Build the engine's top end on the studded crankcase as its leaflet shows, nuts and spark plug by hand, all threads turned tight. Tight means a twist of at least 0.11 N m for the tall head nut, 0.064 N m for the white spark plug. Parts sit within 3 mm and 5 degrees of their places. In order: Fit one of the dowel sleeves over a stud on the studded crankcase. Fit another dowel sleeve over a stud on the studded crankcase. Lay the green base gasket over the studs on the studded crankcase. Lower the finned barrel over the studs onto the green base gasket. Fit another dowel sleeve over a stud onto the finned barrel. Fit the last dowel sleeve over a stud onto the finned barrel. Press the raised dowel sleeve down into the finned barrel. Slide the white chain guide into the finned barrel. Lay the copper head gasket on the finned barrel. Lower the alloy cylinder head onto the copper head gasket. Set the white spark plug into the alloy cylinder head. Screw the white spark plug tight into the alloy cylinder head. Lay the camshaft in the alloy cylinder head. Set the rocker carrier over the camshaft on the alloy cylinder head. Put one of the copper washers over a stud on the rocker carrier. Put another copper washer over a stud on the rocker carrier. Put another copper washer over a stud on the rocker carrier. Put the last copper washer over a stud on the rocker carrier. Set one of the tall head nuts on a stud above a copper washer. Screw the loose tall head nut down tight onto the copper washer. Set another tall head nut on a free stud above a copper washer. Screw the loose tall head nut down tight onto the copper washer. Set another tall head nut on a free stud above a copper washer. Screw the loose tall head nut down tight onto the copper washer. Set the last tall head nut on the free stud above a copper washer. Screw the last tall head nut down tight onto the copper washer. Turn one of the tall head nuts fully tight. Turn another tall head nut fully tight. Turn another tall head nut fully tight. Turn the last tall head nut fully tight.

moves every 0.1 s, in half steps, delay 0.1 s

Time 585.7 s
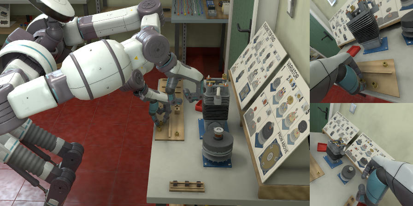C529 R525649519500600501596500529009t524537633i526579635m509554593e398623471 L505715600503600502415504447003t521458653i524424655m508445593e496626692

Lt500498499i500502499
Lt501494498i501506498m500500497
Lt501490496i501510496m500501496
Lt502489497
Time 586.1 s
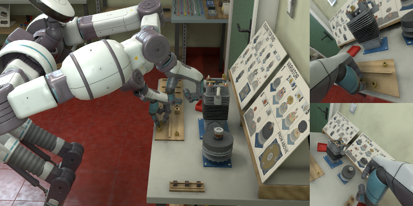C529 R525649519500600501596500529009t524537633i526579635m509554593e398623471 L505715600503600502415504447000t521457653i524426654m508446591e496626692

Li501510497m500500496
Lm500500496
Lm500500496
Lt501490497m500500496
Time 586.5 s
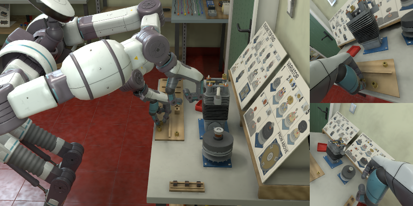C529 R525649519500600501596500529009t524537633i526579635m509554593e398623471 L505715600503600502415504447000t522456653i524426654m508446586e496626692

L500496500
L500482500m500500496
L502462500
L502442500m500500497
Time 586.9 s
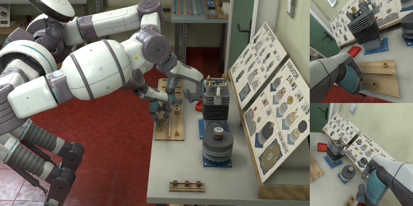C529 R525649519499600501596500529009t524537633i526579635m509554593e398623471 L505713600503600502415504447000t521456653i524426654m509446582e496625692

L504426499m500499498e489456515
L512410498e484444513
L519398494e484448513
L527394491e483448507
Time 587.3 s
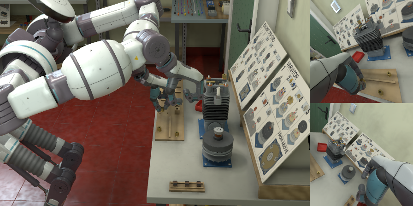C529 R525648519500600501596500529009t524537633i526579635m509554593e398623471 L507695599504600502415504447000t521456653i524426654m509445580e494616694

L533398489e482450502
L542400485e482452500
L548404484e483458495
L556408483e484462491
